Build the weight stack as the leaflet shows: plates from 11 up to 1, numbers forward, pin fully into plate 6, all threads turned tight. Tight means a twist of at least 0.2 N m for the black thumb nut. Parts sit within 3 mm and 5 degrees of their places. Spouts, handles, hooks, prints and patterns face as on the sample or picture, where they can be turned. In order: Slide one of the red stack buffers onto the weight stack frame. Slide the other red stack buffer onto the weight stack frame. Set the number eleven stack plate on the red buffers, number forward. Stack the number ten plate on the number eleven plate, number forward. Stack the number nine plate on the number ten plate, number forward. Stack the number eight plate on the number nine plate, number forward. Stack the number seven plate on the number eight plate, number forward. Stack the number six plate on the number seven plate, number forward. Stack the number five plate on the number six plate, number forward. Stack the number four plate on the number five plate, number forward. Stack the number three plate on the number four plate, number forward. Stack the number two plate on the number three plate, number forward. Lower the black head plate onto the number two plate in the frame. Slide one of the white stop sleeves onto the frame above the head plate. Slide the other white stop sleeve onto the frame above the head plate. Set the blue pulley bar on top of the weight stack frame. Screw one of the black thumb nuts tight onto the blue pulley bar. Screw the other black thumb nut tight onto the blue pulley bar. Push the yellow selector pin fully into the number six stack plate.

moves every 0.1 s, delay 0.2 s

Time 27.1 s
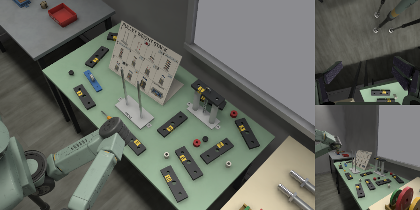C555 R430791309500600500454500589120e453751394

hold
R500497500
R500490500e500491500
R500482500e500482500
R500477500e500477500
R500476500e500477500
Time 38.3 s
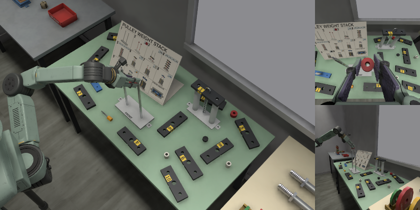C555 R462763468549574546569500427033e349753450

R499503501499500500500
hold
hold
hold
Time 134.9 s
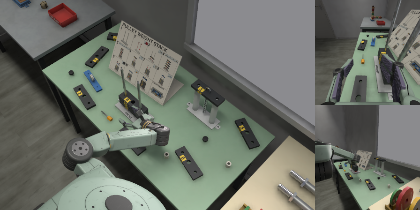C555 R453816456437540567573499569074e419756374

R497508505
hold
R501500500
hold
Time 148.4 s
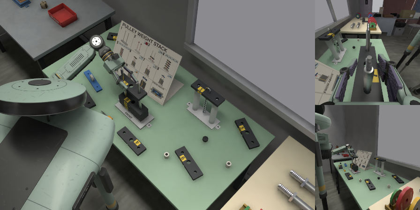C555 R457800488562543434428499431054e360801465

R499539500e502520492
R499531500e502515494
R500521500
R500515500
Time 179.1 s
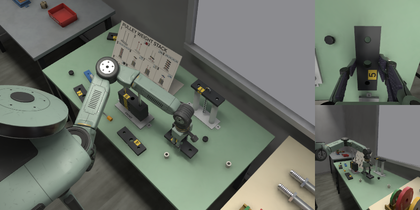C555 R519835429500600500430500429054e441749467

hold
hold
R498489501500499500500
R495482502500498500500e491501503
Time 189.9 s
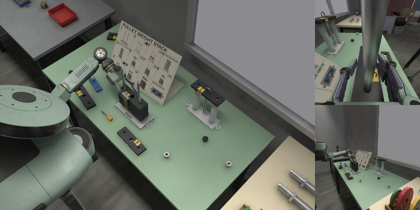C555 R457816488562542434427498431055e367802456

R500501500
hold
hold
R497497504
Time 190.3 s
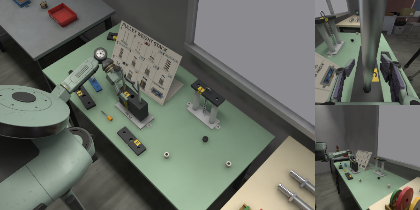C555 R457817488562542434427498431067e367803456

R491490509
R486484515500500500507
R482480519e501480507
R483474519e502479507
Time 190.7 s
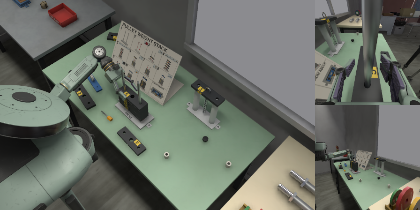C555 R454813491562542433427498431067e367800457

R484464517e503476508
R490453511500500499500e504473509
R496443504499500499500
R501439498498500499500
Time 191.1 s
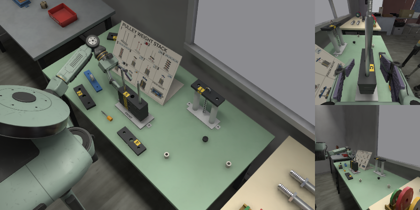C555 R448799498562541434427499431075e368790460

R502440493
R500446487499500499500
R495457482e489482494
R488471475e480489487
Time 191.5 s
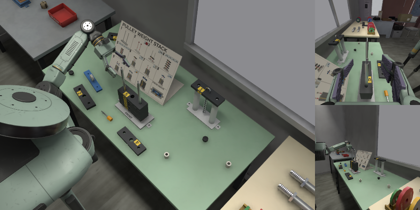C555 R448774496562540433427498431074e369779462

R481487469500500500500e472498481
R475497468501500500500
R472500474501500501500
R475500482
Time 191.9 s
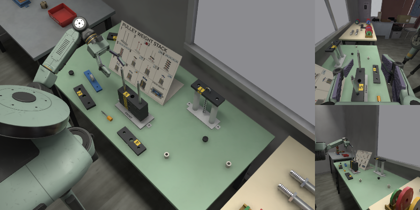C555 R441767484563541434428499431074e358777454

R481501488
R488501493500501500500
R495501498
hold
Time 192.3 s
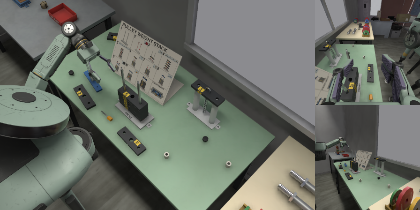C555 R432767478562542434427499431074e352779448

hold
R500500500
B502502500
B506508500
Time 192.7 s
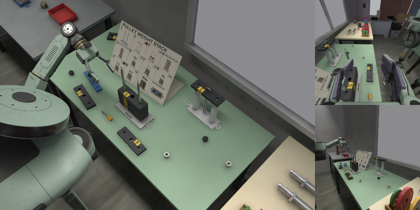C555 R432767478562542433427499431074e352779449

B511517500
B516526500
B521533500
B523536500
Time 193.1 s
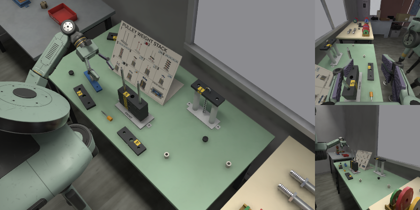C555 R431767485562542434427499431074e351779456

B523536500
B521534500
B519530500
B515523500
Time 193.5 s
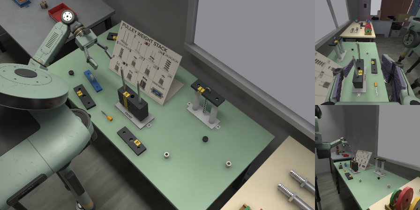C555 R428767503562542433427499431074e347779473

B509514500
hold
hold
hold
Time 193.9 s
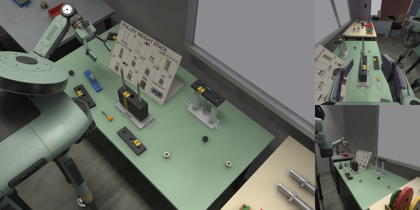C555 R426767511562542433427499432074e346779481

hold
hold
hold
hold
R501495495501502501500
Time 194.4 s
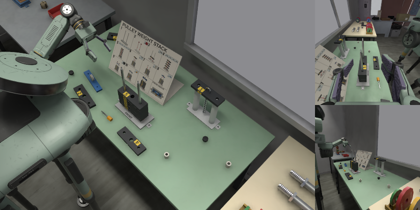C555 R426767510562542433427499431074e346779481

R502491487503504503500
R504496472507509506500
R505505459510515508500
R507516450513519509500e498491498
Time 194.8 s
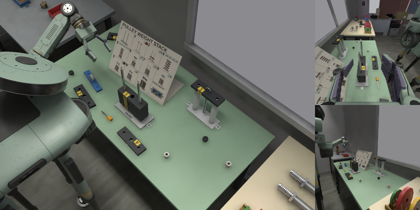C555 R427765505556548432423499436074e346776481

R509523445515522509500e496480495
R510526445515526507500e501476499
R512525450513528505500e509473505
R515523456511530503500e516468510
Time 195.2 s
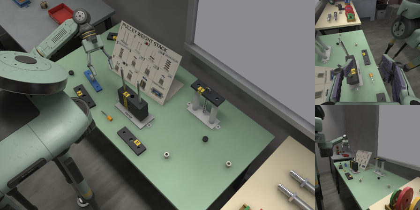C555 R431774480523569431405499468074e345769480

R516522459510532501500e524470516
R517521462509533500500e532480523
R517520464508534499500e538476523
R518519467507534498500e544479524
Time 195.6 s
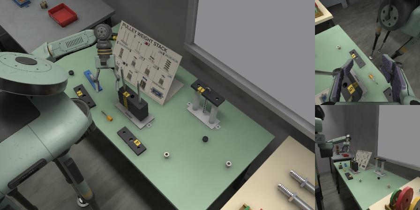C555 R437782465495578437400499507074e355758487

R518518469506534498500e552488527
R520518470505534497500e559498529
R521518471504535497500e566499526
R521518472503535496500e570500520
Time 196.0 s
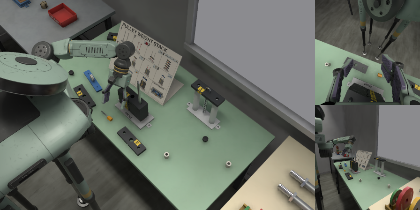C555 R445790452469583455416498555074e376752498

R521518473503537496500e575501515
R521518474502537496500e575503509
R520519475501537497500e573494499
R520520476500537498500e569487491
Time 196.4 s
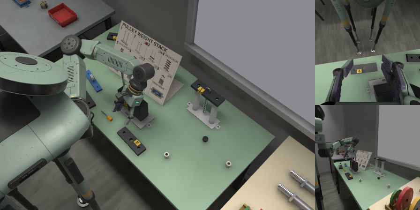C555 R454798440455587480456498590074e408753504

R519521478500537499500e570495487
R518523481500537502500e569504484
R516525483500537504500e565496476
R513526488502534507500e559496472
